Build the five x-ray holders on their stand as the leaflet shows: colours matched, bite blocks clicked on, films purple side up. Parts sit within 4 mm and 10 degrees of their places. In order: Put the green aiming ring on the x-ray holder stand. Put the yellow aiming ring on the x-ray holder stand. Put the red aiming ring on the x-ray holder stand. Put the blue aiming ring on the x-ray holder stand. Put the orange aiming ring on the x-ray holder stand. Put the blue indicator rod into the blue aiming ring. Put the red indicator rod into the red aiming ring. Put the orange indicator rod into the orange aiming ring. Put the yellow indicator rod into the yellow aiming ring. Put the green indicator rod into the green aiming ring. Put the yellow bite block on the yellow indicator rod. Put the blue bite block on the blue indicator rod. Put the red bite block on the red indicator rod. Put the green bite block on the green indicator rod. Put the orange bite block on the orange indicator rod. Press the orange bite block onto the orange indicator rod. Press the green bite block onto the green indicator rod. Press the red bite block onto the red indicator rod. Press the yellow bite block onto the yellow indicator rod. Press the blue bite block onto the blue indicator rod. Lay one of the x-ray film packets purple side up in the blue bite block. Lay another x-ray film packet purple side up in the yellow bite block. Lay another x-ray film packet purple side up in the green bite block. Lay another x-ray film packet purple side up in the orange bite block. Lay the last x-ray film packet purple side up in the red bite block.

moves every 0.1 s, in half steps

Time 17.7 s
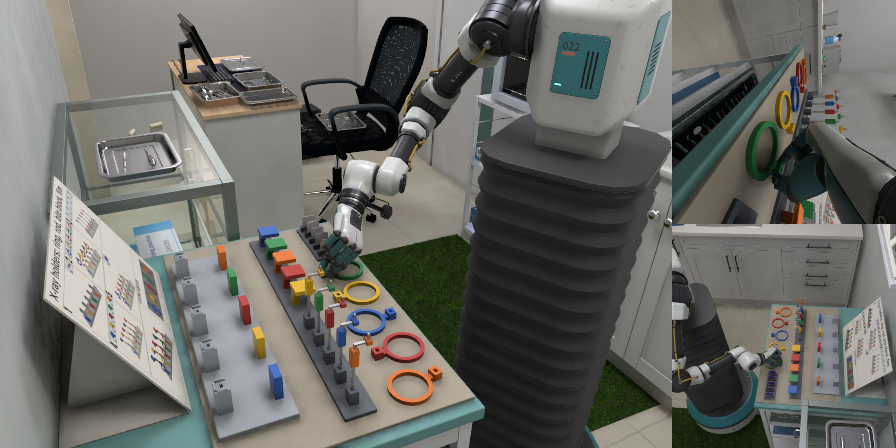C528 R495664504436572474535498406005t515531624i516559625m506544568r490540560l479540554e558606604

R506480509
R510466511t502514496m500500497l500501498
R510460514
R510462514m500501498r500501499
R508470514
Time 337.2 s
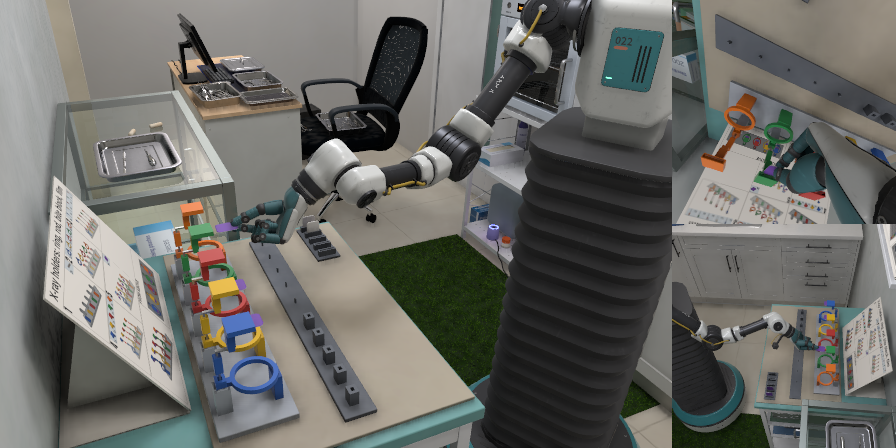C528 R453628487402505483507599487000t515539625i517550625m506545563r489543556l478542551e562613542

hold
hold
hold
hold
R498500506
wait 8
R498504506499498502500
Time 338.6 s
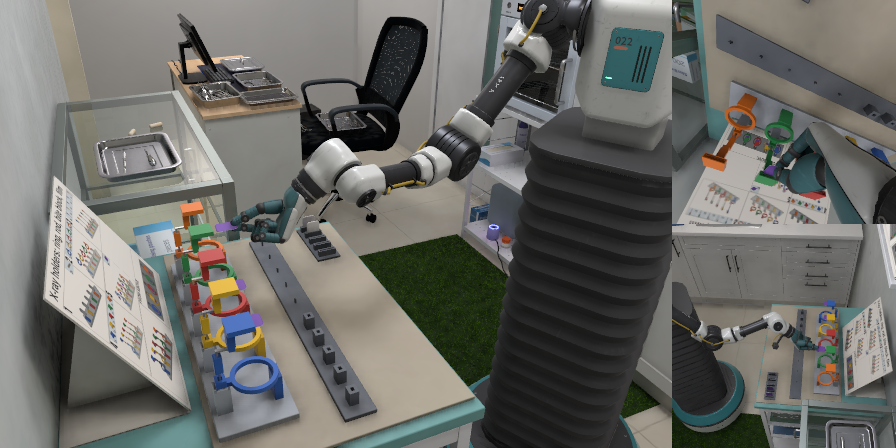C528 R453628487402505483507599487000t515539625i517550625m506545563r489543556l478542551e562613542

R496504507500496504500
R492504505500496504500
R489502502498496503500
R486502500
R484502499
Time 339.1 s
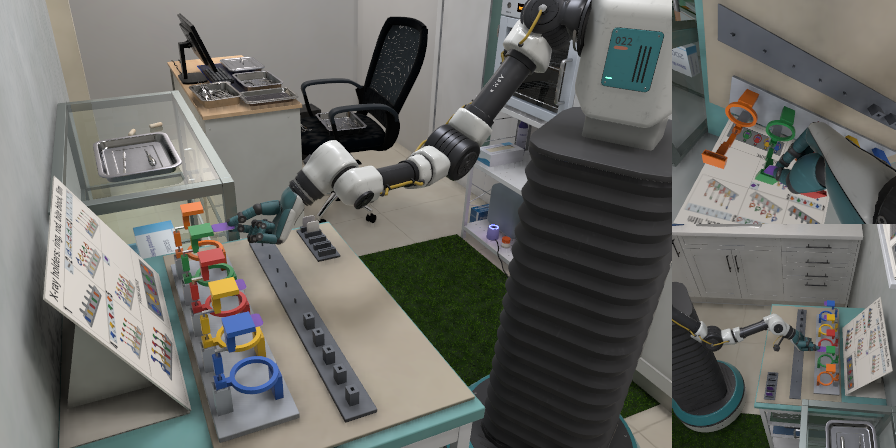C528 R451628487402502480505599486000t515539625i517550625m506545563r489543556l478542551e561613543

R479502496
R475502494
R474502493
R477502492
R485500498
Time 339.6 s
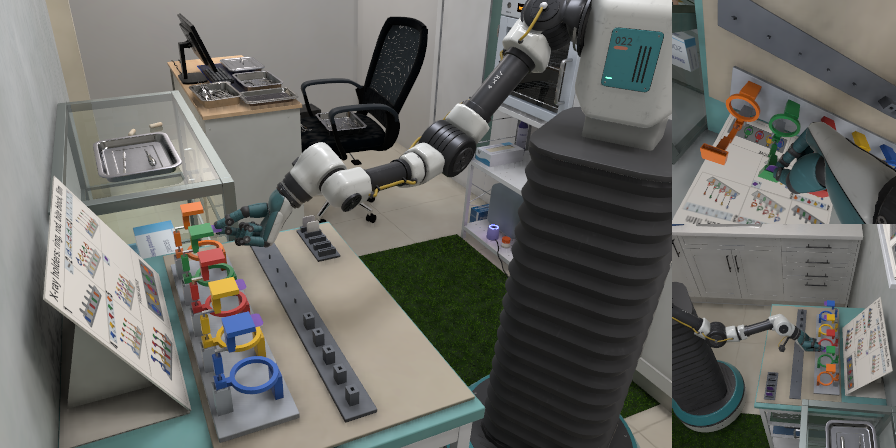C528 R446628484402502480505599486000t515539625i517550625m506545563r489543556l478542551e558609538

R494500501500500500500
hold
hold
Rt502512496i501495498
Rt501504499i500498500
Rt500499500i500501500
